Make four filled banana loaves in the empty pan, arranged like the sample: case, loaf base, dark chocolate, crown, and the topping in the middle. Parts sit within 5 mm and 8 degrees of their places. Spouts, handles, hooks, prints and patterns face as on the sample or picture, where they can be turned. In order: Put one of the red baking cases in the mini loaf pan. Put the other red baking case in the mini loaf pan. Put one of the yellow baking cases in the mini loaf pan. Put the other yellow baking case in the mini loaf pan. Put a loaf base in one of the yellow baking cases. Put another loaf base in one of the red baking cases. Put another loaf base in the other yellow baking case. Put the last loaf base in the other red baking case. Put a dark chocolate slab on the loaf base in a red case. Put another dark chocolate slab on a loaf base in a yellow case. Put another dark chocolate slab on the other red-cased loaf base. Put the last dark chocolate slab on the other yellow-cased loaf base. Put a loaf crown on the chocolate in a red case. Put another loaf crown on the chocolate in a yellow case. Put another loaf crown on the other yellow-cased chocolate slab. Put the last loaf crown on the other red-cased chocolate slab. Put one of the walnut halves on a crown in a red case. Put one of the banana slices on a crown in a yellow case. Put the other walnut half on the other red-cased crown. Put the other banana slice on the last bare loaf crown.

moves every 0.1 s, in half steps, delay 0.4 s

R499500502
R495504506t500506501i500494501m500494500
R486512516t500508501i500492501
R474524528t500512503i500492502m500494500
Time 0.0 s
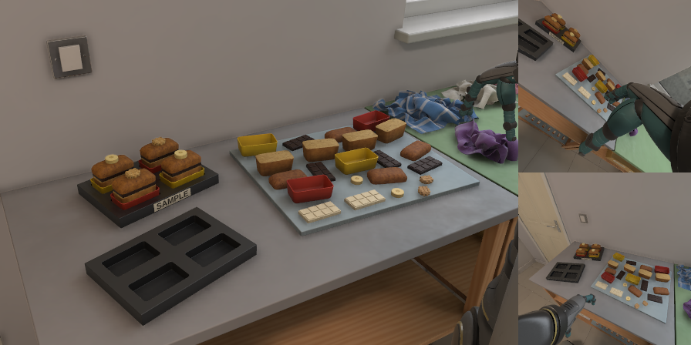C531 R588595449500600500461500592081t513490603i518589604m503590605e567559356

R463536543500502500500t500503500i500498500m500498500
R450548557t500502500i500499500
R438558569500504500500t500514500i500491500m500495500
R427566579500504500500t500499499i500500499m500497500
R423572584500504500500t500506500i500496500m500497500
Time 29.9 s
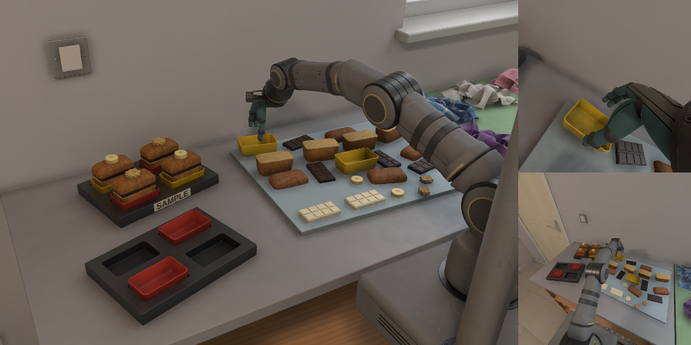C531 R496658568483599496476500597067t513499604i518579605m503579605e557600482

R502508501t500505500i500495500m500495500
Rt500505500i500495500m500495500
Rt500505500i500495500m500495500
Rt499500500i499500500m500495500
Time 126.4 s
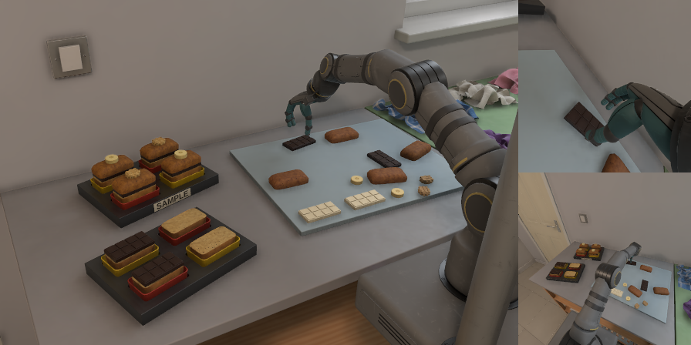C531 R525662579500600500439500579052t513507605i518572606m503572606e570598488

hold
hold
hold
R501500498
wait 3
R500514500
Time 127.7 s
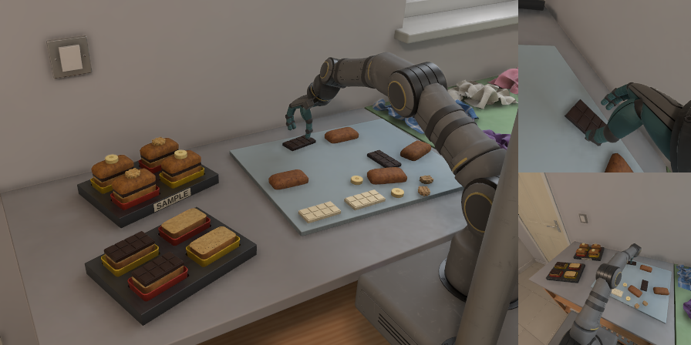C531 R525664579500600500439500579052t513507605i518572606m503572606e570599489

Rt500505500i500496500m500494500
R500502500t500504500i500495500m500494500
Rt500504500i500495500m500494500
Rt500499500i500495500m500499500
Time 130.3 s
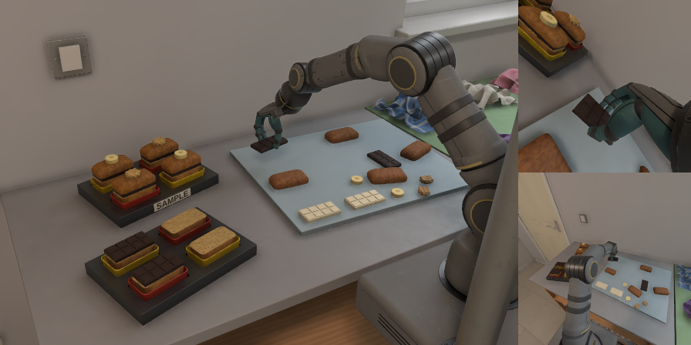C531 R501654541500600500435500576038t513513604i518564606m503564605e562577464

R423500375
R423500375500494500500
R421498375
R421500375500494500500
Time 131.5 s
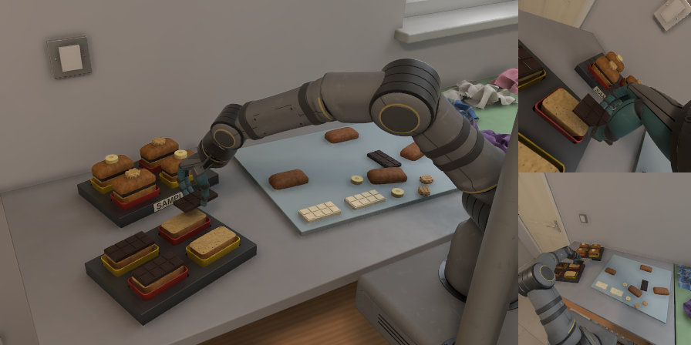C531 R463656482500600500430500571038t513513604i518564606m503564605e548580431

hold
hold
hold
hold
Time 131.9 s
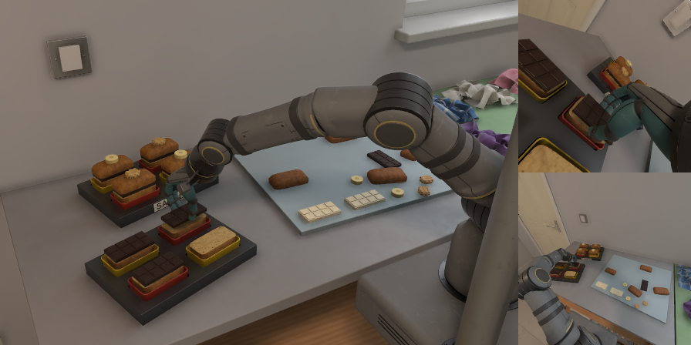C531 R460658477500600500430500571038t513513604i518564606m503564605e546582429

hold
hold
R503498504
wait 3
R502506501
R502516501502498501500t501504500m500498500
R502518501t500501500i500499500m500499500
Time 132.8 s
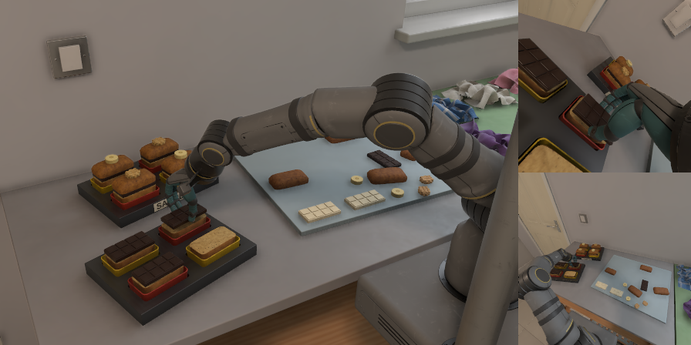C531 R460659477500600500430500571038t513513604i518564606m503564605e546582429

Rt500499500i500501500m500501500
Rt500499500i500502500m500502500
Rt500498500i500503500m500502500
Rt500498500i500503500m500503500
Rt500495500i500506500m500505500
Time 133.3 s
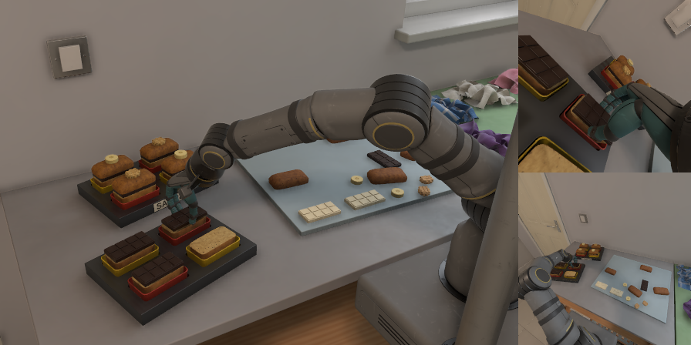C531 R460661477500600501429500570039t513512604i518564606m503564605e546583429

Rt500497500m500505500
Ri500503500
hold
R502492501
R502476501
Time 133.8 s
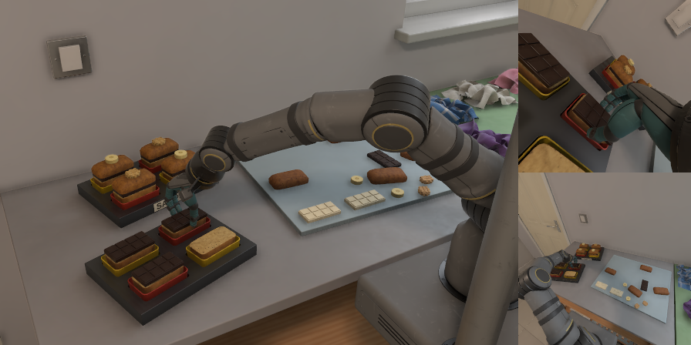C531 R460661477500600501429499570048t513509604i518569606m503569605e546583429

R513464510499498502500t500499500i500501500m501501500
R533456523499494502500
R561462543500488500500
R587470558500480500500
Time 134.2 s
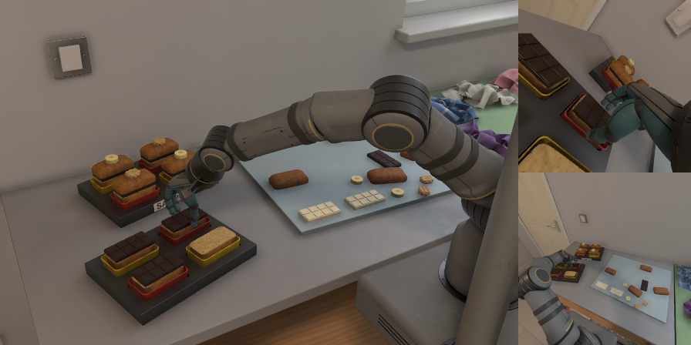C531 R460660477500600501429499570051t513508604i518571606m503571605e546583429

R605482570498474499500
R615488578498470499500
R620494581498466499500
R622496582500462500500
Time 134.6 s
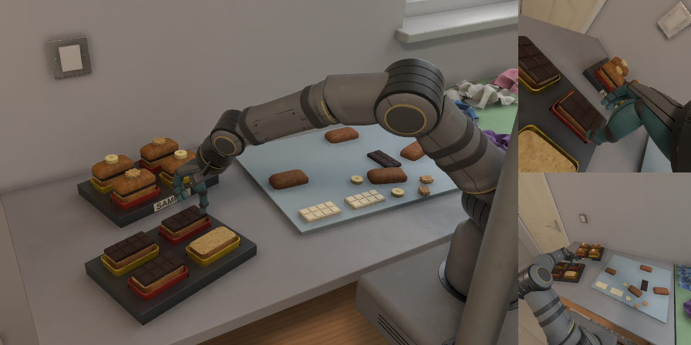C531 R468654482499600501425499566052t513507604i518572606m504572605e553576433

R622496582500458500500
R622496584502456501500
R622496584502454501500
R622496584502454501500e555498545
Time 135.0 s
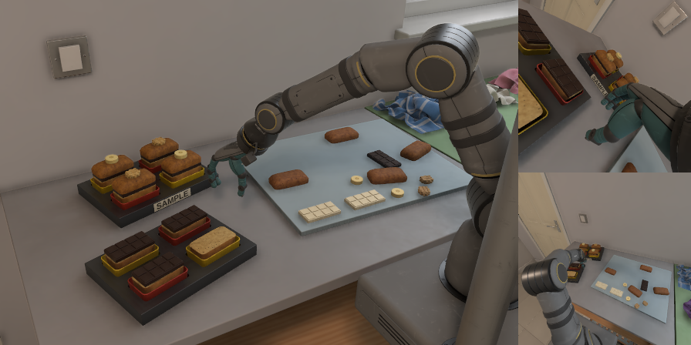C531 R487653495500600499414500552052t513507604i518572606m504572605e567567446

R622496584500452500500
R623498583500452500500
R623500583500452500500
R623500583500452500500
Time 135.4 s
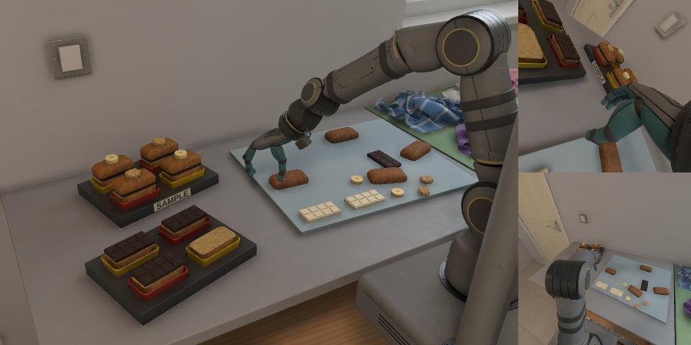C531 R504653506500600500405500532052t513507604i518572606m504572605e578565455

R622500582500452500500
R623500583501454498500
R623500583501456498500
R622500582501458498500
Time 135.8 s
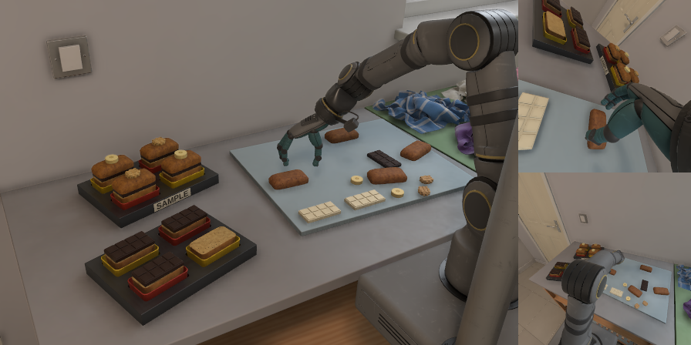C531 R524653520499600500400499506052t513507604i518572606m504572605e584566462

R623502580498460499500
R623506580498462499500
R619512578498466499500
R616518576500470500500
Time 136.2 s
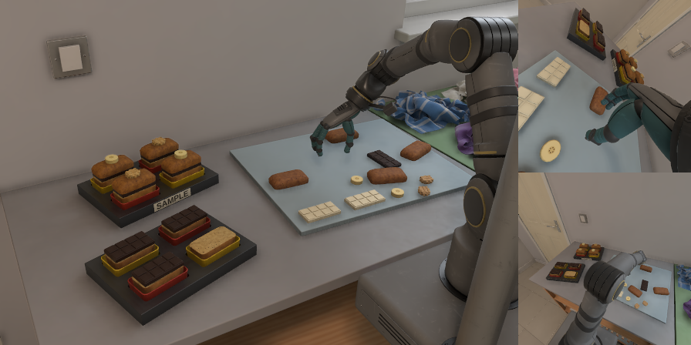C531 R546652535499600500403500477052t513507604i518572606m504572605e590574475

R602528568501476498500
R583538556501482498500
R558544539501488498500
R536544522
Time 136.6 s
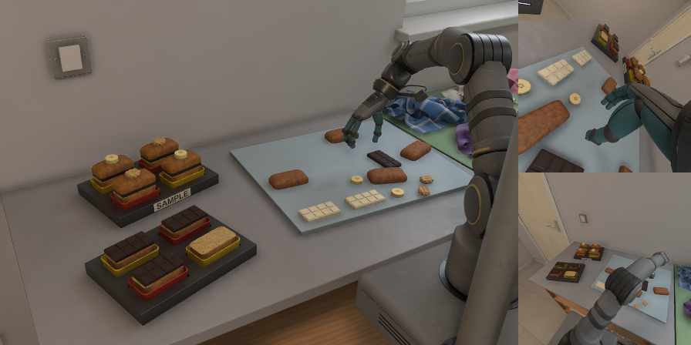C531 R563654546500600500409499459052t513507604i518572606m504572605e594582484

R515534511
R505520503
hold
hold
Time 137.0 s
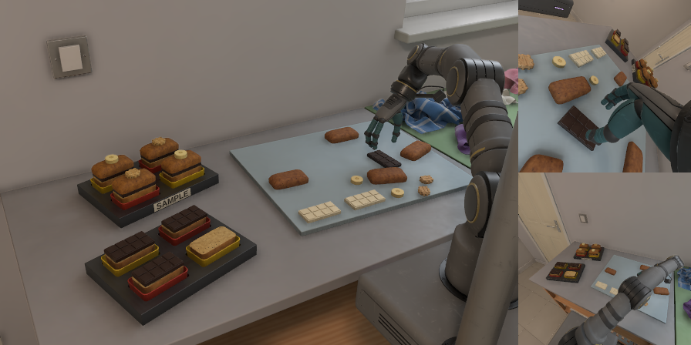C531 R576660555500600500413500450052t513507604i518572606m504572605e598597494

hold
hold
hold
hold
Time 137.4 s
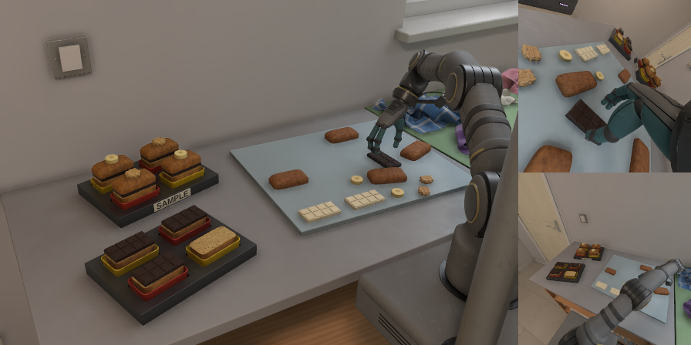C531 R577663556500600500414500450052t513507604i518572606m504572605e599601495

R498500499
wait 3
R500498500
hold
R500500500
R500514500
R500528500
R500538500
R500538500t500503500i500498500m500497500
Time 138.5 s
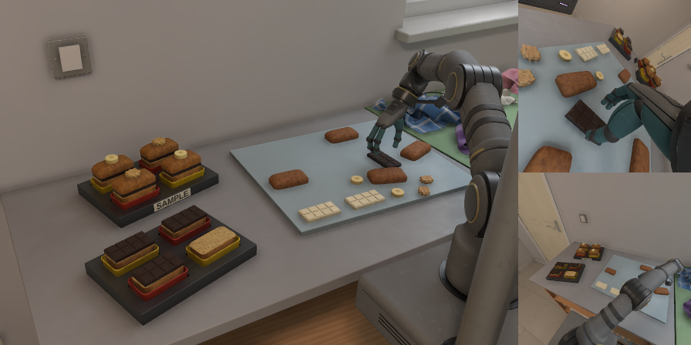C531 R577663555500600500414500450052t513507604i518572606m504572605e599600495

R500528500t500505500i500496500m500495500
R500518500t500505500
Rt500505500i500496500m500495500
Rt500504500i500495500m500495500
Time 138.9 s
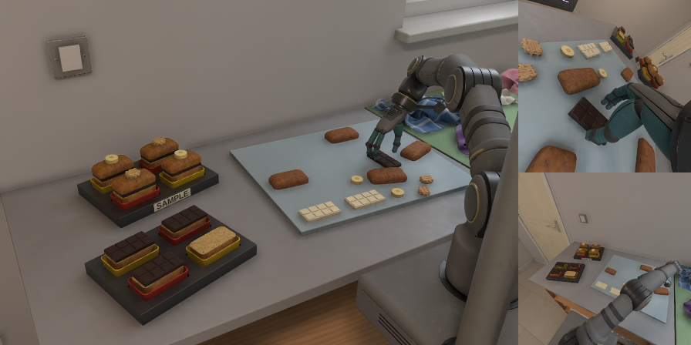C531 R577668556500600500414500450052t513507604i518572606m504571605e599602496

Rt500504500i500495500m500495500
Rt500499500i500495500m499500500
Ri500499500m500499500
Rt500505499i500497499m500498499
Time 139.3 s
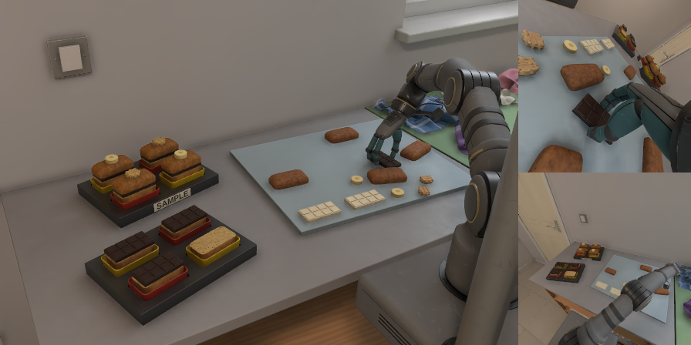C531 R577671556500600500414500450041t513513605i518567606m504566605e599603496

Rt500507499
hold
R500490500i500497500m500498500
R500476500
R498452499
R494430494500504500500
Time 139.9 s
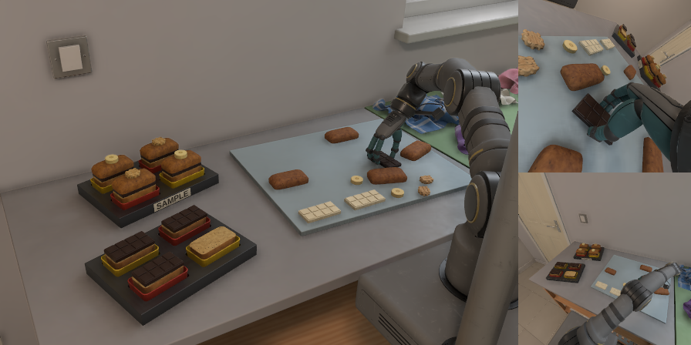C531 R577671556500600500414500450039t513513604i518564605m504564605e599603496

R476418482500510500500
R448416462500518500500
R419428441500524500500
R399446423499530502500e467390420
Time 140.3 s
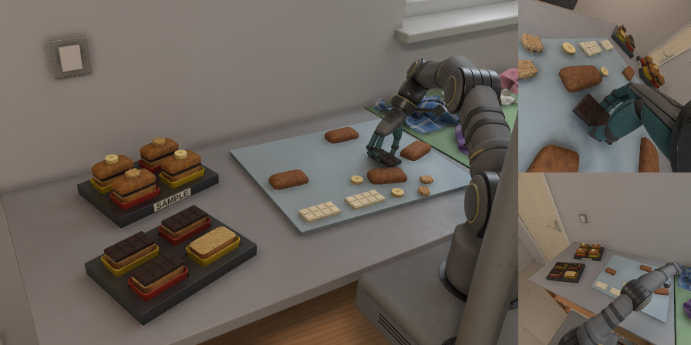C531 R577666556500600500414500450039t513513604i518564605m504565605e599600495

R389466415499534502500
R385480410499538502500
R383490410500540500500
R384496408500542500500
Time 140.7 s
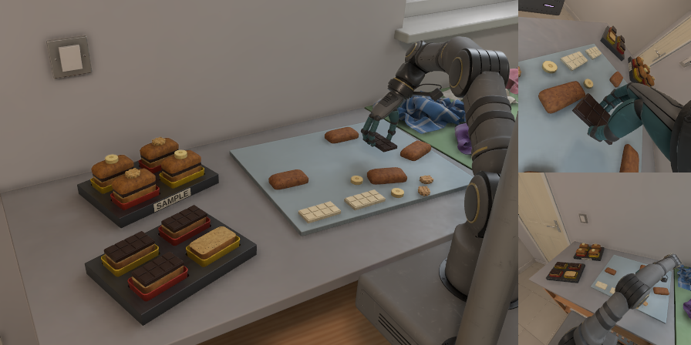C531 R570655551500600500410500457039t513513604i518564605m504564605e597589489

R385498406500544500500
R386500404499546502500
R387500403499548502500
R390500402499548502500
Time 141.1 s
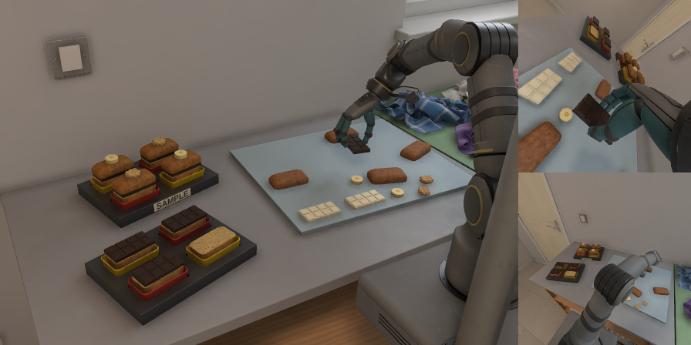C531 R552650537500600500403500476039t513513604i518564605m504565605e592574475

R391498400500548500500
R394498399500548500500
R396498398500548500500
R399500398500546500500
